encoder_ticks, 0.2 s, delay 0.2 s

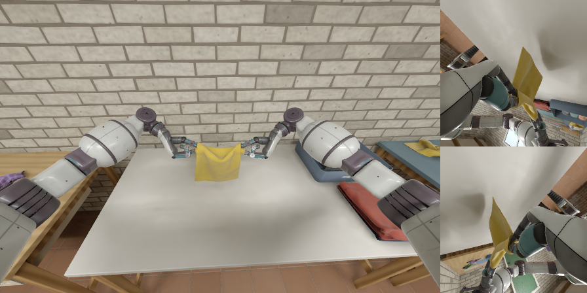R joints 76 39 -55 75 122 -92 145, 741 -111 1050, 3 100 -8, -65 -4 -76, 0, tips 19 47 153, 25 69 154, 9 55 84. L joints 77 40 -57 75 123 -91 143, 741 112 1052, 3 -100 -8, 64 -4 77, 0, tips 17 -47 153, 26 -65 155, 9 -55 84. Torso joints 518. Base. Head 0 38. Camera 175 0 1504, 79 0 -62, 0 -100 0
2907,2496,1425,2898,3434,1001,3694,0,19,47,153,25,69,154,9,55,84,2919,2502,1405,2899,3446,1009,3680,0,17,-47,153,26,-65,155,9,-55,84,518,0,0,2048,2047,2480

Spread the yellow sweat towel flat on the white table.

2906,2481,1403,2861,3461,977,3805,0,21,50,152,25,68,154,9,55,84,2918,2487,1381,2861,3474,983,3794,0,22,-52,152,26,-62,154,9,-55,83,518,0,0,2048,2047,2480
